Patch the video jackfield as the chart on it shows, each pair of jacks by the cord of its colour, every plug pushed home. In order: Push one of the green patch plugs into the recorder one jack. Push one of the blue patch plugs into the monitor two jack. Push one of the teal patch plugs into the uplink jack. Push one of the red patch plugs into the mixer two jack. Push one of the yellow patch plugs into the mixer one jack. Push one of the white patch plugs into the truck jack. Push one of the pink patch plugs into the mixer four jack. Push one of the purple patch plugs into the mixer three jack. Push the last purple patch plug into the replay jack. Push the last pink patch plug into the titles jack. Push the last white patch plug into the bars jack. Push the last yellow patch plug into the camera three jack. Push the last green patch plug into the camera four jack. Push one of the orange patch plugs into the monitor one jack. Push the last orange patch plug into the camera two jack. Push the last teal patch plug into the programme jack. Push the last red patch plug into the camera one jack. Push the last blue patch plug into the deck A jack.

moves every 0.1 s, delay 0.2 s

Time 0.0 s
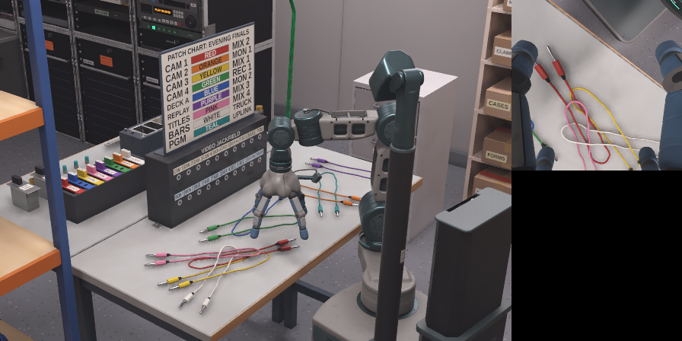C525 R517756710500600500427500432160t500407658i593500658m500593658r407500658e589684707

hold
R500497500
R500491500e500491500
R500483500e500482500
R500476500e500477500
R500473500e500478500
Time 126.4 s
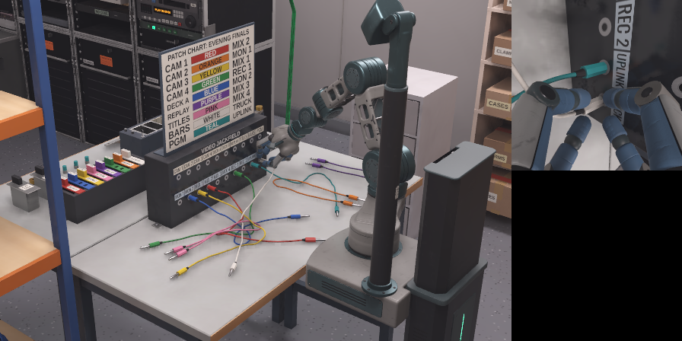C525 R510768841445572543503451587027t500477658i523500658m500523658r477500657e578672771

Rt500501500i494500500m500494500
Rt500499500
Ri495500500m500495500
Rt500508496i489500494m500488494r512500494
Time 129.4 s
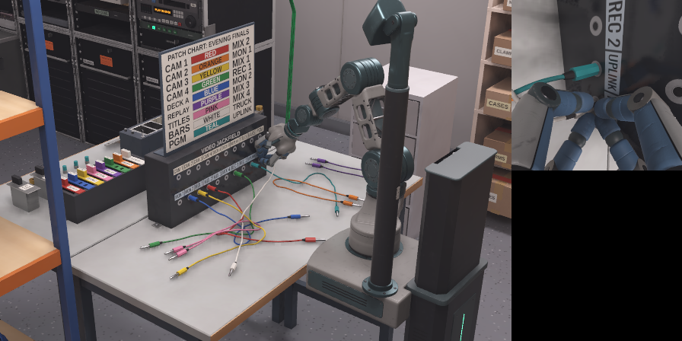C525 R508767843446573542503452588008t500482655i509500653m500509653r486500655e576673773

R493501504t500507497i493500496m500493496r511500494
R498500500t500502500i502500501m500502501r503500499e504501498
R499497498t500496502i511500504m500510504r494500502e506500496
R499492498t500495502i513500504m500513504r491500502
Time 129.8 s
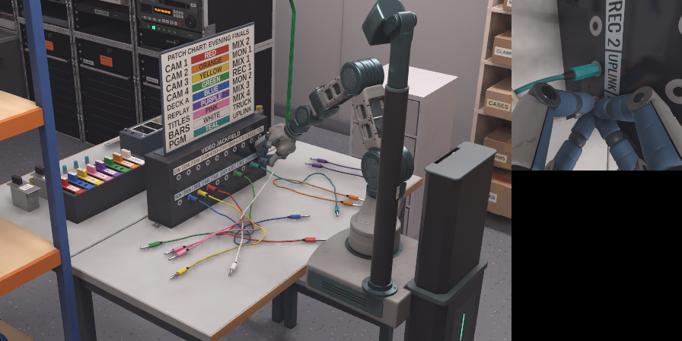C525 R508767843446572542503452587008t500483655i510500653m500510653r486500655e576673772

R502485497t500495502i512500504m500512504r491500502
R506479495i511500504m500512504
R515477489i510500504m500511504r498500501
R524478481i505500502m500505502
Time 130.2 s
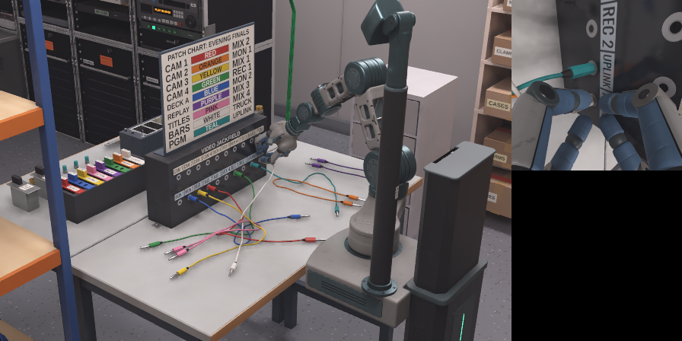C525 R509762841445572542503451587024t500477657i520500656m500520656r477500657e580671768

R527474480499500499500i501500500m500499500
R523468485499500498500i498500499r501500500
R520473489498500497500
R520485489497500497500
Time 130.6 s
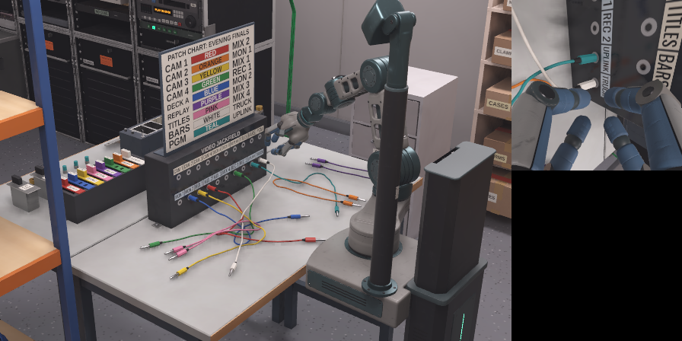C525 R520749833446573542503451587027t500477658i524500658m500524658r477500658e590666756

R518495491497500497500
R513499494498500498500
R508500496
R504500498499500499500
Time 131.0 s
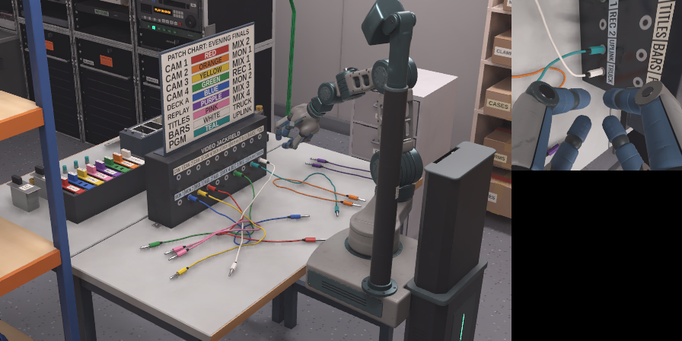C525 R527746830449576540501454589027t500477658i523500657m500523658r478500658e595665750

R501500500
hold
hold
hold
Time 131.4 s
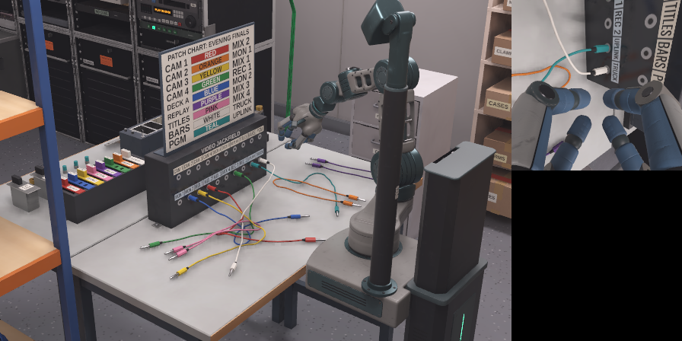C525 R528747830449577539501455589027t500477658i523500657m500523658r478500658e596665750

R497503502501500502500
R493506504503500503500
R489511507505500505500
R484515509506500508500
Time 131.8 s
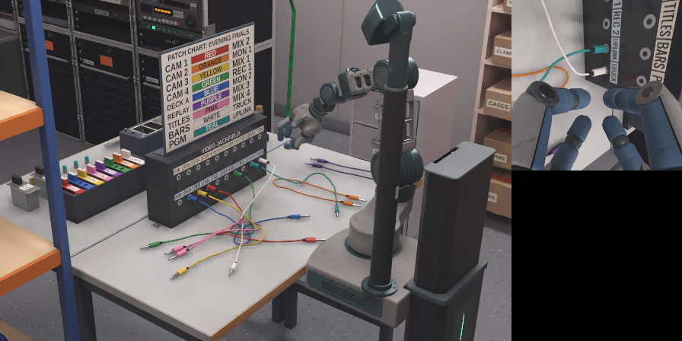C525 R526748831447574541502452588027t500477658i523500657m500523658r478500658e595665751

R480520511508500511500
R478522513509500512500
R480521511508500510500
R484519510507500508500
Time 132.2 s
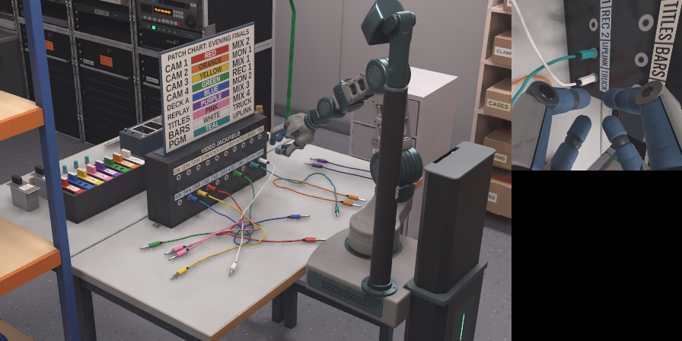C525 R518755835438562548509445583027t500477658i523500657m500523658r478500658e590668760

R489516506
R493513504
R494512504
R494513505
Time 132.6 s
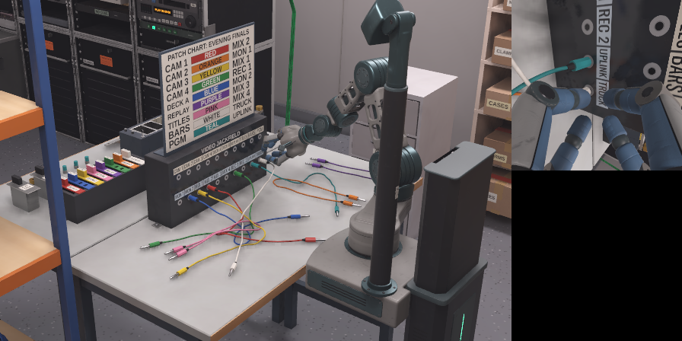C525 R513762839434555551513441580027t500477658i523500657m500523658r478500658e584672769

R494512505
R495509503
R497506502
R498504502
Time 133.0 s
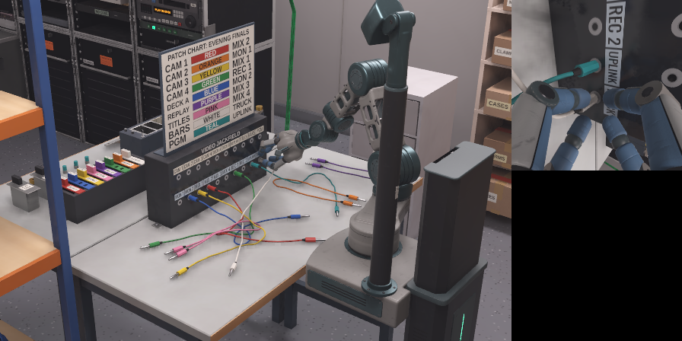C525 R511767840434555551513441580027t500477658i523500657m500523658r478500658e581674773

hold
Rt500501500
R500500500i495500500m500494500r506500500
hold
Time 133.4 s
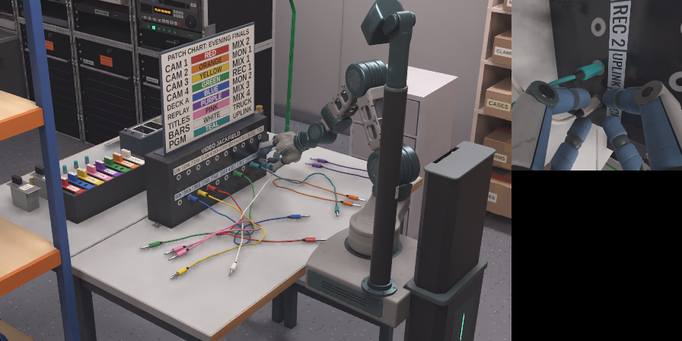C525 R510768841434555551513441580027t500477658i523500657m500523658r478500658e580675774

Rr506500500
Ri495500500m500496500r500500499
Rt500506497i493500497m500493496r509500495
Rt500515492i481500489m500480488r522500487
Rt500522488i472500481m500471480r534500479
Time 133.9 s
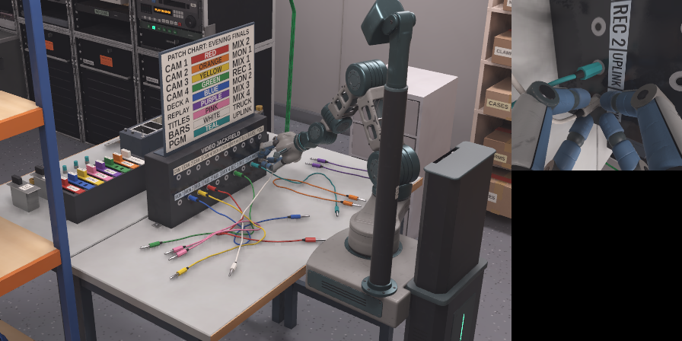C525 R510768841434555551513441580020t500477658i517500657m500517658r480500658e580675774

Rt500523487i474500481m500473481r534500477
Rt500522488i477500483m500476483r533500478
Rm500477483
hold
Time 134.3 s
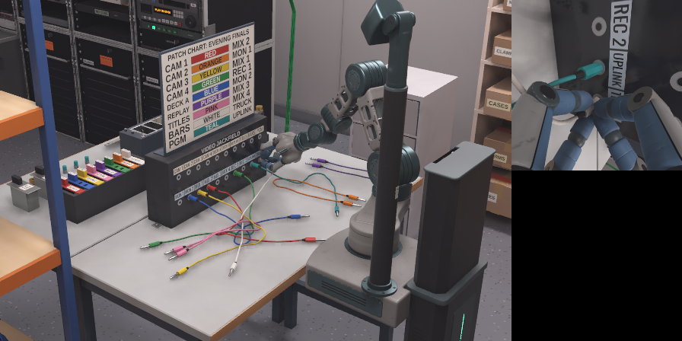C525 R510768841434555551513441580009t500480656i510500653m500508653r484500657e580675774

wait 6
R499498500
hold
hold
hold
R497499501
R495499503
R494499504
R493499505
R491499505
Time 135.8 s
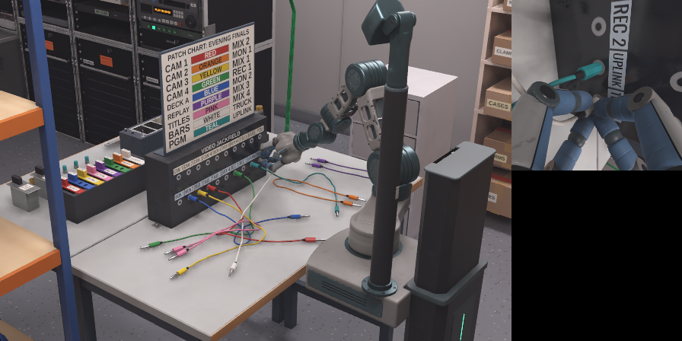C525 R510768841434555551513441580009t500480656i510500653m500508653r484500657e579675774

R491499505
R491499505
R490499506
hold
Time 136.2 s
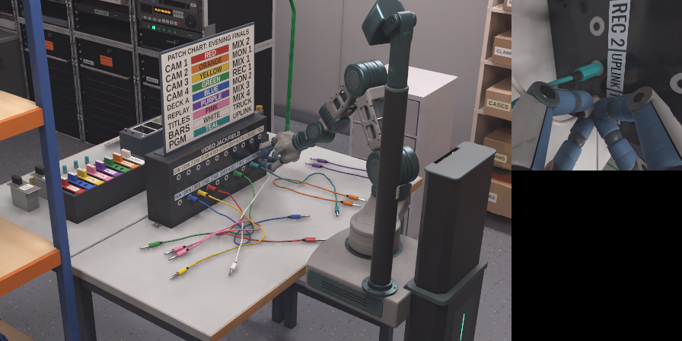C525 R509768842435556551512441580009t500480656i510500653m500508653r484500656e578675775

hold
R494499502t500511495i488500493m500488493r518500491
R499498498t500501500i499500500m500501500r500500501
R502495495t500498500i502500500m500502500r498500500
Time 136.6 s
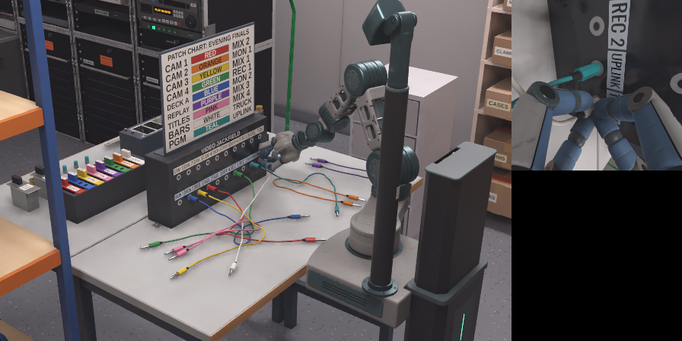C525 R509768842435556551512441580009t500480656i510500653m500508653r484500657e579675774

R507492492
R515488487500500501500
R523486482t500499501i508500503m500509503r499500499
R527483475500499500500t500501500i503500502m500505502r503500499e530488471
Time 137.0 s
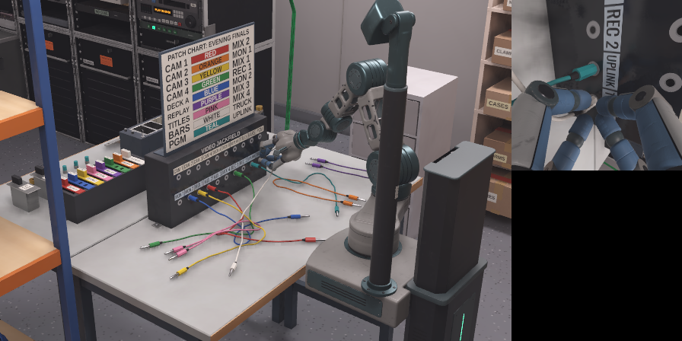C525 R513764838434554552513441579014t500478656i513500654m500511654r482500657e582673771

R527482467499497499500t500502502i507500504m500509504r498500501
R512485459497493496500t500501499i499500500m500500501r503500499
R492491455495488493500t500504498i493500497m500494497r507500496
R475496456495485492500t500501500i502500501m500502501r498500501
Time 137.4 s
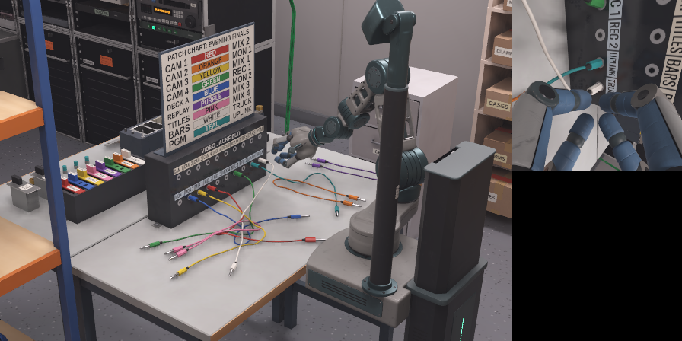C525 R522757825433556548508441581020t500479657i518500657m500518657r482500657e594667757

R470499457495484492500t500500501
R467500459495485491500
R465500459496485491500r497500501
R465499459497485491500i502500500
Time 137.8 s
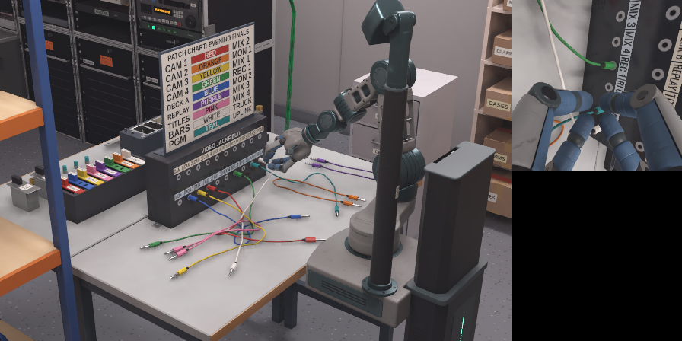C525 R510757806432567529484447584020t500480657i519500657m500519657r481500657e593665751

R466499460497484491500m500501500
R466499460497484491500
R466500459498485491500
R466500459499485490500
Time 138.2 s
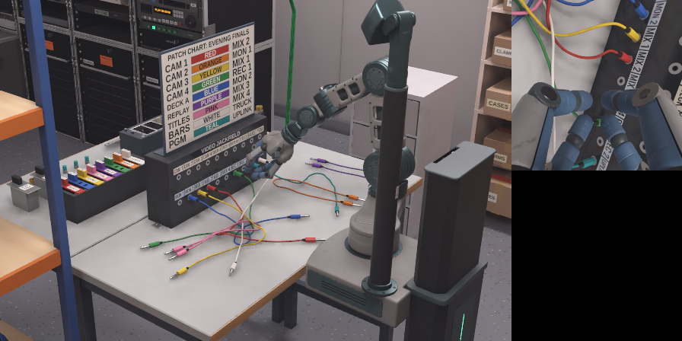C525 R496756789437577511459455579021t500480657i520500657m500520658r480500657e586665750

R466499459499485490500
R466499459500485491500
R466500459501485491500
R466500459501485491500
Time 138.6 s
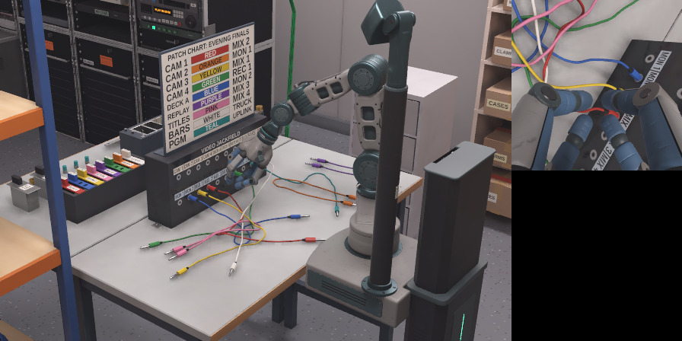C525 R482757771447585498437463568021t500480657i521500657m500520657r480500657e574665751

R466500459501485491500
R466499459502485491500e460508498
R466499459503485491500
R469500462503486492500
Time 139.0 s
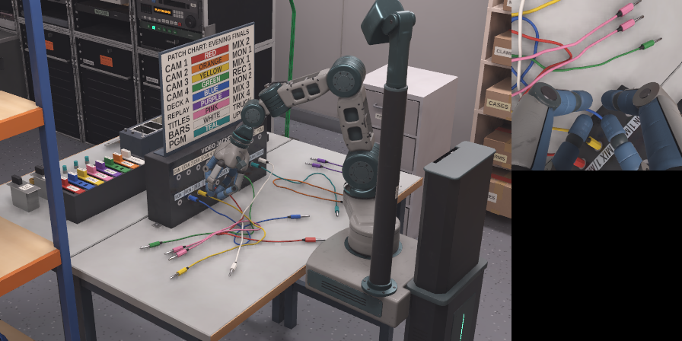C525 R468757753461592489419471551021t500480657i521500657m500520657r480500657e558667750

R471500465502488493500
R477500472502490495500
R482500478502492496500
R487500484502494497500
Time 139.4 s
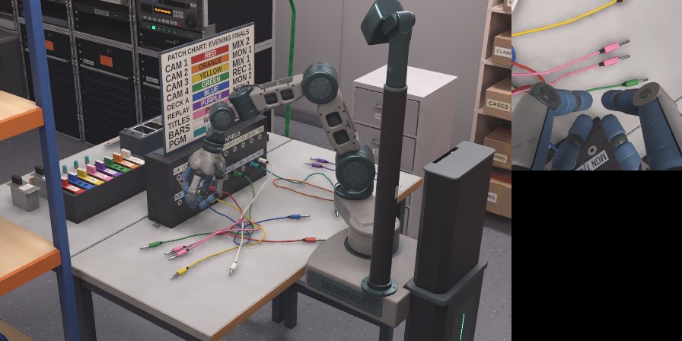C525 R456757738474596487408479534021t500480657i521500657m500520657r480500657e542670746

R491500489501496498500
R496500494
hold
hold
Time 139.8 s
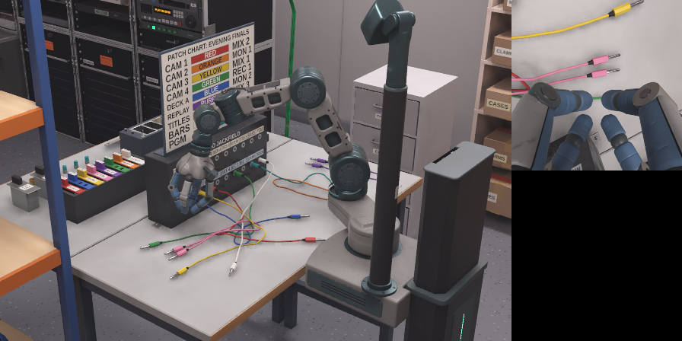C525 R453757733478597487406482527021t500480657i521500657m500520657r480500657e535672744

hold
hold
hold
R500500501
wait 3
R499504499499500502500
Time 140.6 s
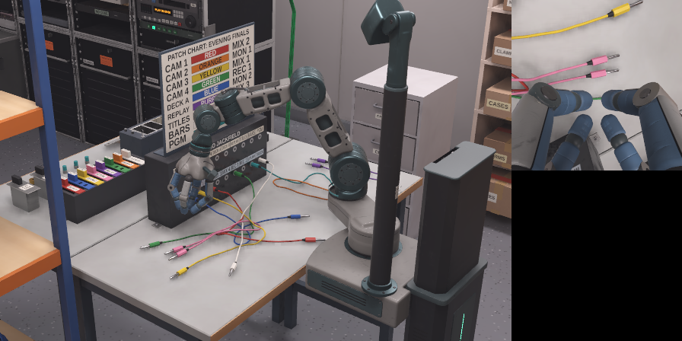C525 R453757733477597487406482528021t500480657i521500657m500520657r480500657e536672744

R497508498498499505500
R495513497496499508500
R493517496494499511500
R491523495492498514500
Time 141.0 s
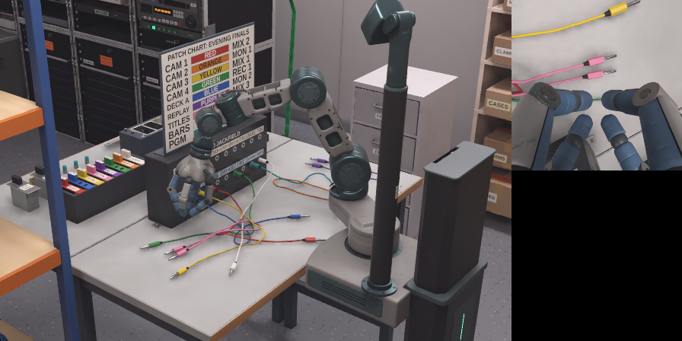C525 R451760732471594484407476527021t500480657i521500657m500520657r480500657e536672745

R489527494490498516500
R491528495491498514500
R494526497494499510500
R497523498497499506500
